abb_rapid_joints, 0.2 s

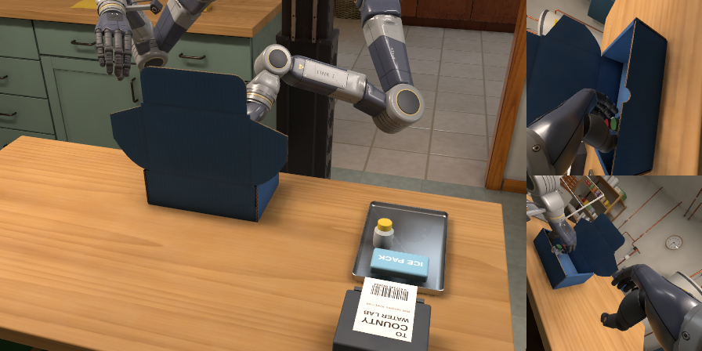R joints 92 46 -57 122 81 -74 -28, 430 -289 203, 45 12 -88, 71 55 44, 58, tips 15 11 124, 21 83 125, 4 84 125, -12 84 122, -27 86 109. L joints 19 45 -73 101 7 -79 13, 523 18 52, 35 32 -88, -75 65 -7, 38, tips 15 -21 124, 21 -73 125, 3 -73 125, -13 -74 121, -27 -76 109. Torso joints 597. Base. Camera 1502 367 644, -83 -26 -50, -29 96 -1
T_ROB_R: MoveAbsJ [92.0,46.3,-57.3,122.4,81.3,-74.1,-28.2], vmax, fine, tool0;
T_ROB_R: g_MoveTo 58.0;
T_ROB_R: Set_thumb [15.1,10.6,124.2];
T_ROB_R: Set_index [21.0,83.4,125.5];
T_ROB_R: Set_middle [4.0,83.7,124.9];
T_ROB_R: Set_ring [-12.4,83.9,121.7];
T_ROB_R: Set_little [-27.3,86.0,108.9];
T_ROB_L: MoveAbsJ [19.5,44.7,-72.5,100.6,7.0,-79.4,12.7], vmax, fine, tool0;
T_ROB_L: g_MoveTo 37.8;
T_ROB_L: Set_thumb [15.1,-20.5,123.9];
T_ROB_L: Set_index [21.2,-73.4,125.1];
T_ROB_L: Set_middle [3.5,-73.2,125.4];
T_ROB_L: Set_ring [-12.7,-73.9,121.2];
T_ROB_L: Set_little [-27.4,-75.6,109.3];
Set_torso [597.1];
Set_base [0.0,0.0,0.0];

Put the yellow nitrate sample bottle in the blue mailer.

T_ROB_R: MoveAbsJ [92.0,46.3,-57.4,122.3,81.3,-74.1,-28.3], vmax, fine, tool0;
T_ROB_R: g_MoveTo 57.9;
T_ROB_R: Set_thumb [15.2,10.3,124.2];
T_ROB_R: Set_index [21.0,83.7,125.6];
T_ROB_R: Set_middle [4.0,83.8,124.8];
T_ROB_R: Set_ring [-12.5,83.7,121.7];
T_ROB_L: MoveAbsJ [18.2,47.0,-70.1,102.4,9.2,-82.9,12.1], vmax, fine, tool0;
T_ROB_L: g_MoveTo 42.5;
T_ROB_L: Set_thumb [15.1,-16.5,123.9];
T_ROB_L: Set_index [21.2,-77.4,125.1];
T_ROB_L: Set_middle [4.5,-77.2,125.4];
T_ROB_L: Set_ring [-12.7,-77.9,121.2];
T_ROB_L: Set_little [-27.4,-79.6,109.3];
